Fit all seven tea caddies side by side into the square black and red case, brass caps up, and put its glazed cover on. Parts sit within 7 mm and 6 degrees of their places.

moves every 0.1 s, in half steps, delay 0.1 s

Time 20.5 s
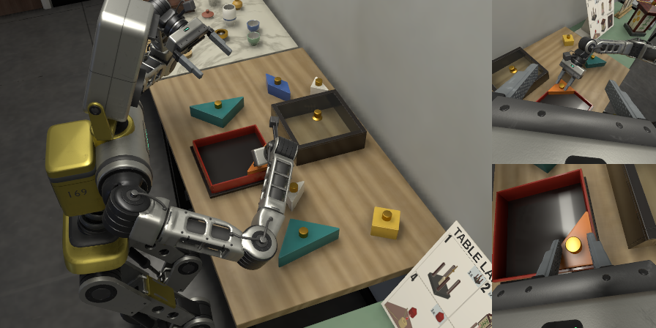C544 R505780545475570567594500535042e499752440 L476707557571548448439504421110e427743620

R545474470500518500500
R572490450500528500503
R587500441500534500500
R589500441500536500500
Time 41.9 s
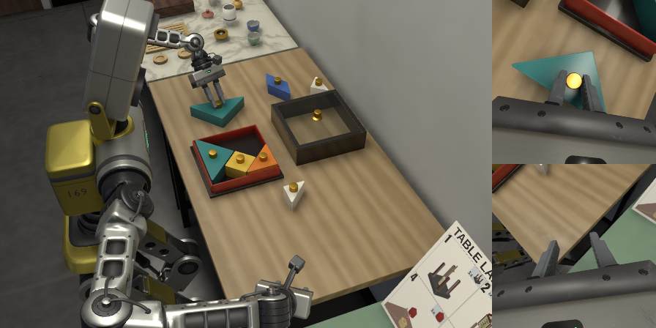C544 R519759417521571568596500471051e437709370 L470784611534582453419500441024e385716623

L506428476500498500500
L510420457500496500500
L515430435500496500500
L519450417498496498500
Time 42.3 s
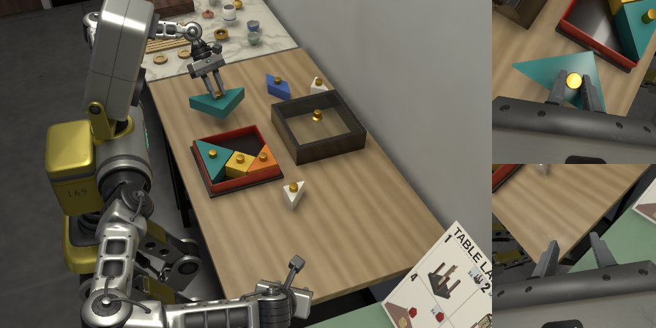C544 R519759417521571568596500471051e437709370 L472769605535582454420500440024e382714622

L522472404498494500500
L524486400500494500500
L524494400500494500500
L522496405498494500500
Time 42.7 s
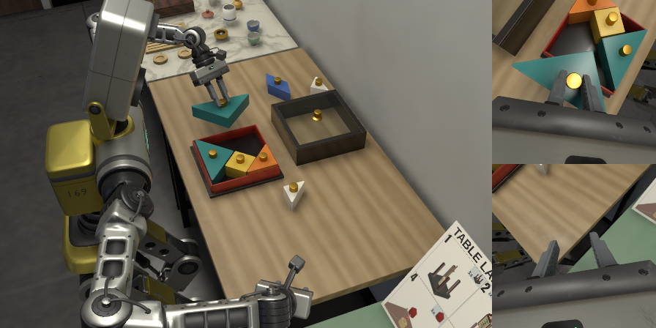C544 R519759417521571568596500471051e437709370 L477764584536582456423500437024e385715623

L518498423498494500500
L513498443
L506498470
L503500490
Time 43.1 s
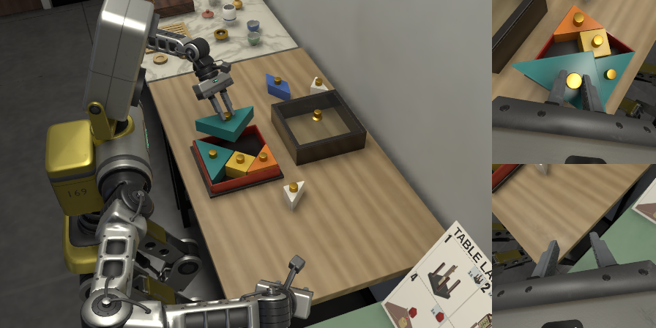C544 R519759417521571568596500471051e437709370 L480763569538582456425500434024e394720625

L500500500
hold
hold
hold
L500516500
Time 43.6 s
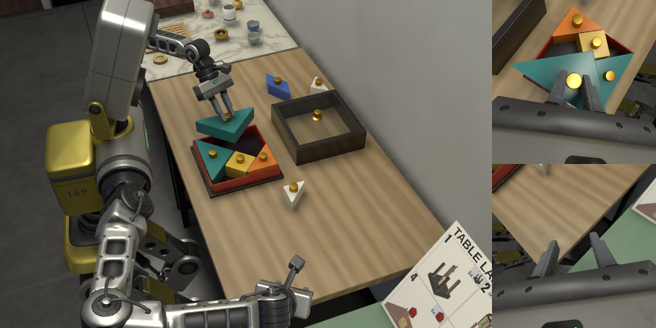C544 R519759417521571568596500471051e437709370 L480763569538582456425500434024e395721625

L500530500
L500534500
L500528500
L500526500
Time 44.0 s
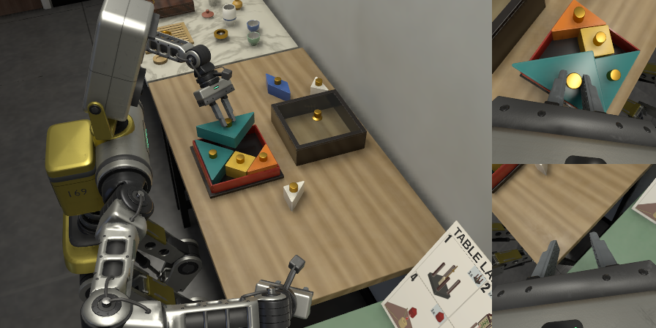C544 R519759417521571568596500471051e437709370 L480769569538582456425500434024e395721625

L498524500
L498524502
L496524502
L494524501
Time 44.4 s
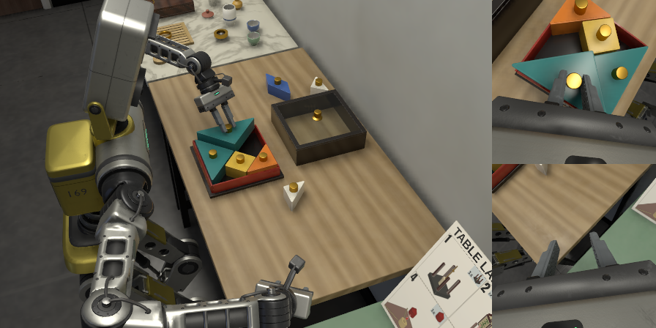C544 R519759417521571568596500471051e437709370 L480775569538582456425500434024e395722625

L490524501
L492522501
L496518502
hold
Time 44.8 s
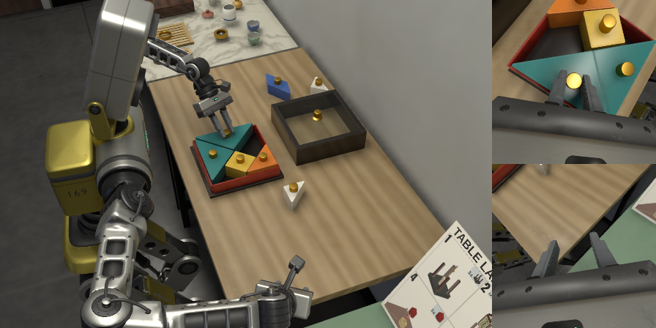C544 R519759417521571568596500471051e437709370 L479780569538581456425500434024e394722625

hold
hold
L500502502502502500518
hold
L498500500500500500500
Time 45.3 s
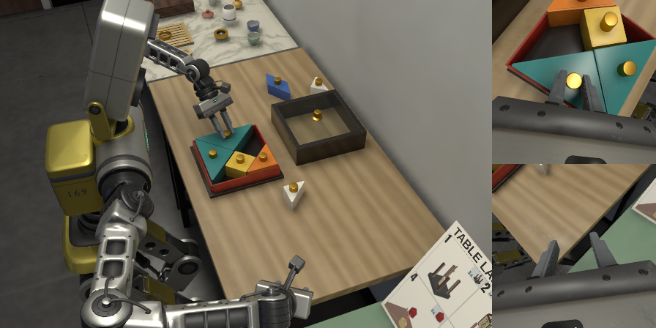C544 R519759417521571568596500471051e437709370 L479781569538581456425500434032e395722625

hold
L500488500
L502468504
L514458523500494498500
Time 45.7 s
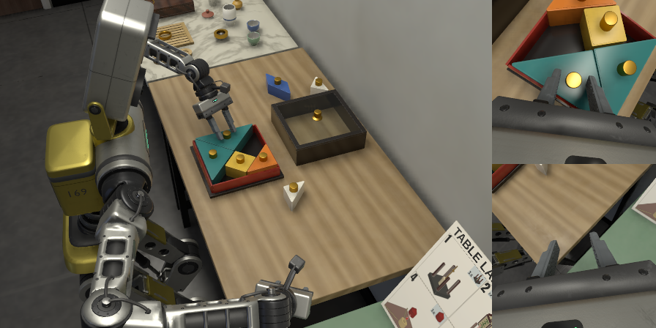C544 R519759417521571568596500471051e437709370 L479780569538581456425500434042e394722625

L536466555498482498500
L549482580496474498503
L557492591494470496500
L556498593497470494500
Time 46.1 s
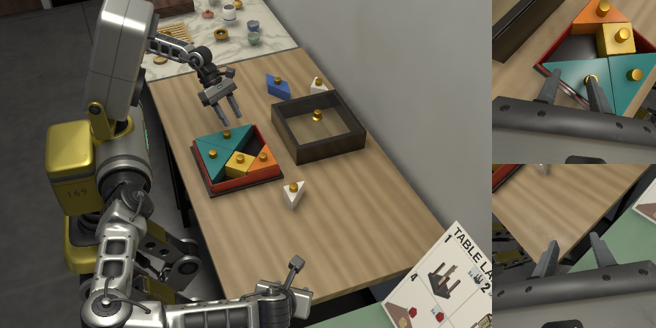C544 R519759417521571568596500471051e437709370 L485773580544580460433500426045e393720625

L554500593497470494500
L555500591497470494500
L554498593499470494500
L554498593499470494504
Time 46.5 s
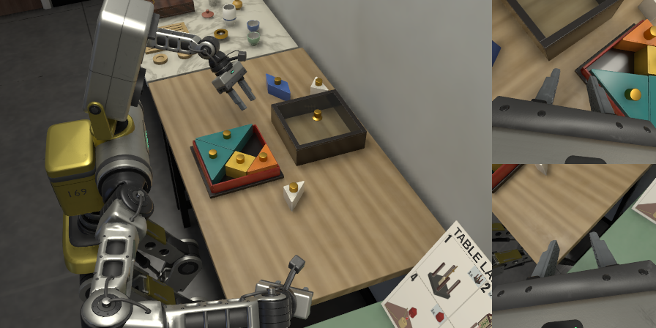C544 R519759417521571568596500471051e437709370 L497773600555577468451500413045e395722625

L554498593499468494500
L554500593499468494504
L554498595499470494500
L554498593499470494500
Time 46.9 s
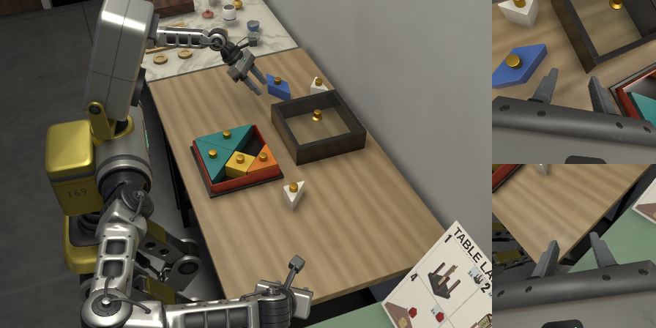C544 R519759417521571568596500471051e437709370 L508773620564574481472500404051e401726626

L552500593500470494500e548514500
L544506578500474496500e542512498
L531514557502482496500
L517520532502490498500
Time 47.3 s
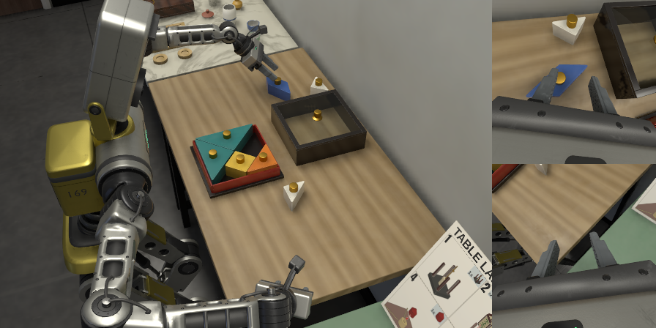C544 R519759417521571568596500471051e437709370 L519773639570571494493499400051e411730626

L507510513
hold
hold
hold
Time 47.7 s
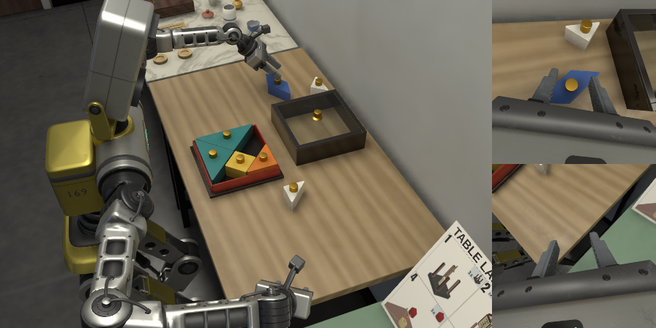C544 R519759417521571568596500471051e437709370 L521775643570571498497500400051e413732625

L500520498
L500538498500498500491
L500542498
L500532500
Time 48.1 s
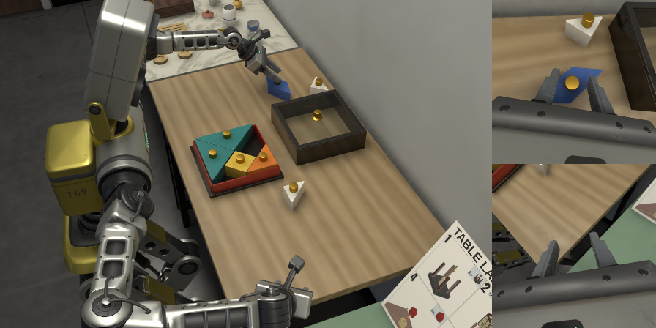C544 R519759417521571568596500471051e437709370 L521780643570571499498500400041e413733625

L500520500
hold
hold
L500498500500500500468
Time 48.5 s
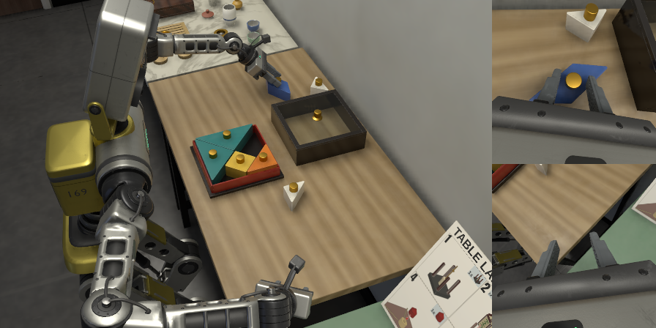C544 R519759417521571568596500471051e437709370 L521784643570571499498500400042e414734625

hold
hold
hold
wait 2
L498476498
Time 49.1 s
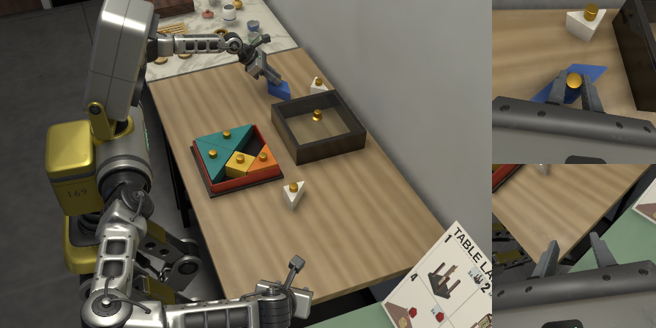C544 R519759417521571568596500471051e437709370 L521784643570571499498500400024e414734625

L497450492500502500500
L494428477500506500500
L490420455500510500500
L482430432500514500500
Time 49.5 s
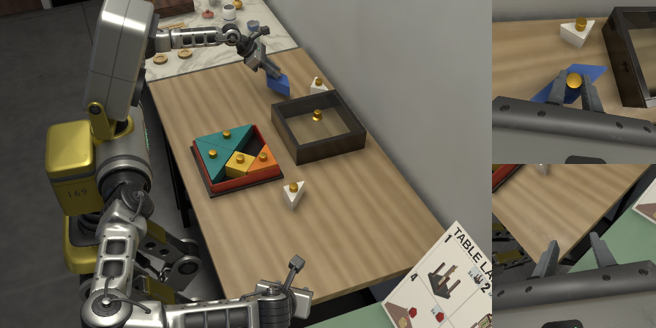C544 R519759417521571568596500471051e437709370 L520773639570571497495500400024e412731625

L477450414500518500500
L474474402498522500500
L472488397498522500500
L473498395500522500500
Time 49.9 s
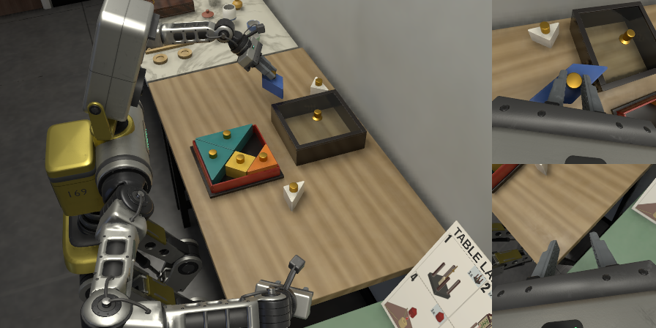C544 R519759417521571568596500471051e437709370 L515763620569571487481500402024e406727626

L473500395500522500500
L471500395500522500500
L471500395498522500500
L471500395498522500500
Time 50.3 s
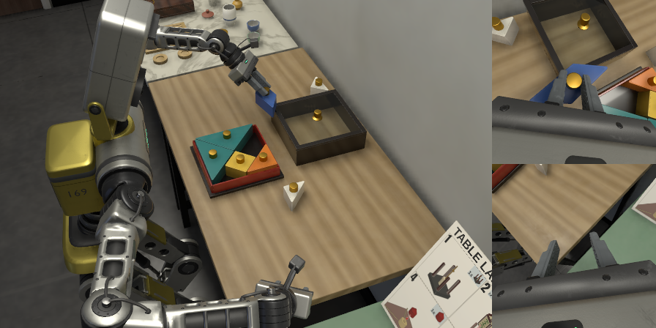C544 R519759417521571568596500471051e437709370 L509763598566571477466501406024e403726626

L473500395500522500500
L472500397500522500500
L472500401500522500500
L477498420500518500500
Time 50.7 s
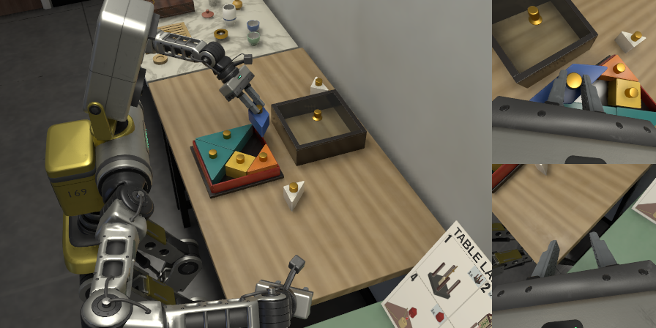C544 R519759417521571568596500471051e437709370 L503763576562571466451500413024e404727626

L483498440500512500500
L491500469500506500500
hold
L500500500498502500500
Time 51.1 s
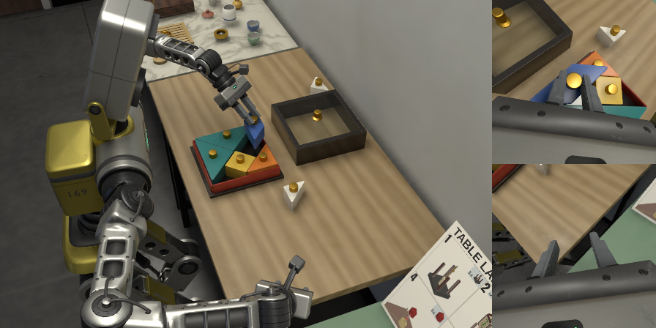C544 R519759417521571568596500471051e437709370 L500763565559571462445501417024e408729626

hold
L502498502500500500500
hold
L500500500
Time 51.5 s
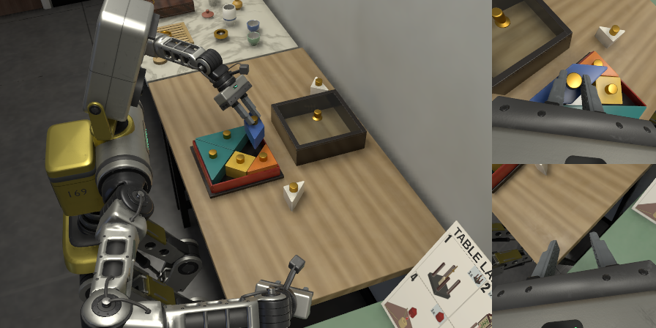C544 R519759417521571568596500471051e437709370 L501763565559571461444500417024e408729626

L500502500
L500518500
L500534500
L500538500
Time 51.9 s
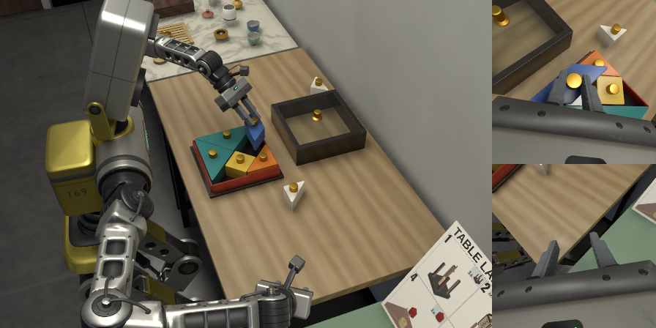C544 R519759417521571568596500471051e437709370 L501766565559571461444500417024e408729626

L500534500e500502500
L498532500e500500500
L500530500e502500500
L502530502e504506498
